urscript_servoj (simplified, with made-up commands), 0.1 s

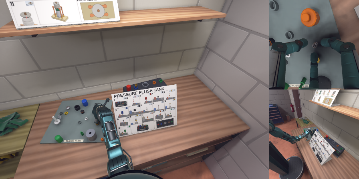R joints -22 22 78 18 -43 159, 591 243 40, 27 20 -94, -76 -55 -34, 35, tips 0 -25 152, 23 13 152, -22 13 152. Torso joints 718. Base. Camera 111 0 786, 71 0 -70, 0 -100 0
servoj([-0.3807, 0.3865, 1.3679, 0.3174, -0.7478, 2.7814])
rq_move(195)
set_thumb([0.000, -0.025, 0.152])
set_index([0.023, 0.013, 0.152])
set_middle([-0.022, 0.013, 0.152])
set_torso([0.718])
set_base([0.000, 0.000, 0.0000])

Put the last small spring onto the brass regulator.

servoj([-0.3863, 0.4072, 1.2974, 0.3294, -0.6937, 2.7631])
set_index([0.023, 0.014, 0.152])
set_base([0.000, 0.000, 0.0003])
